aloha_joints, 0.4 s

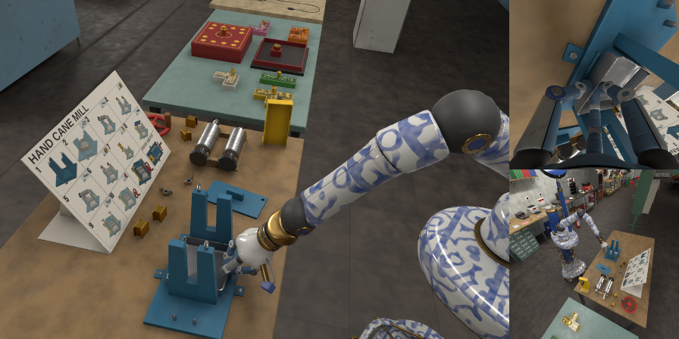R joints -53 53 -13 95 -3 2 23, 534 403 42, 47 25 -85, 74 41 53, 3, tips 0 -12 147, 6 5 147, -7 5 147. Torso joints 574. Base. Camera 189 826 807, 44 -62 -65, -77 -63 8
[-0.928, 0.934, -0.227, 1.658, -0.057, 0.035, 0.393, 0.02, 0.000, -0.012, 0.147, 0.006, 0.005, 0.147, -0.007, 0.005, 0.147, 0.574, 0.000, 0.000, 0.000]

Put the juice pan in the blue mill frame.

[-0.930, 0.930, -0.229, 1.660, -0.056, 0.035, 0.394, 0.61, 0.000, -0.053, 0.147, 0.047, 0.027, 0.147, -0.047, 0.028, 0.146, 0.574, 0.000, 0.000, 0.000]
